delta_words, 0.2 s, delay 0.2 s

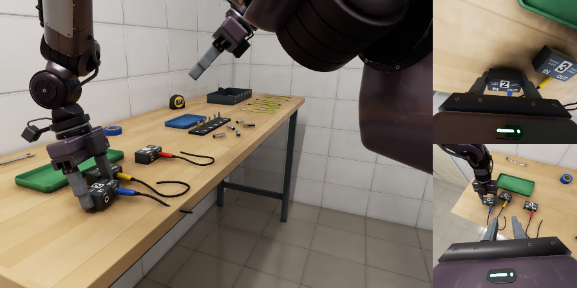R -41 55 636, -67 74 -2, -3 0 100, 30. L -226 279 536, 29 96 -7, 21 0 98, 70. Camera 301, 0 31 95, 100 -1 0

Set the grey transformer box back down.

R right 0 L left 1 down 6 cw 1 close 20
